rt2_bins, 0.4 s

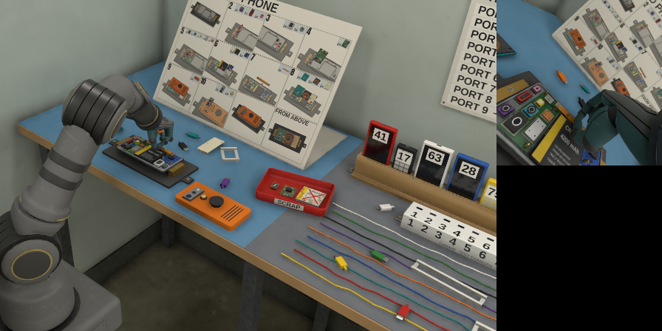R 544 140 29, 0 0 -100, 100 0 0, 0, tips 14 34 90, 16 42 91, 5 38 53. Base. Camera -326 -687 804, 69 45 -56, 58 -81 7

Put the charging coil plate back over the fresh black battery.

0 128 156 160 127 128 128 255 128 129 128 128 128 128 128 128 127 128 128 128
